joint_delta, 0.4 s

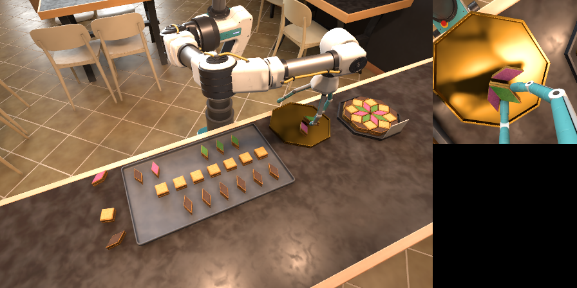R joints 111 6 -92 82 -78 92 -131, 494 142 53, 0 0 -100, 89 45 0, 102, tips 0 -138 177, 16 8 201, -15 8 202. Torso joints 241. Base. Camera 950 -452 721, -59 26 -77, 44 90 -4

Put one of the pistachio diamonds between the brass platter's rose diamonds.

R486504490516482480520485t500501500i497499499m504499499 B500500500
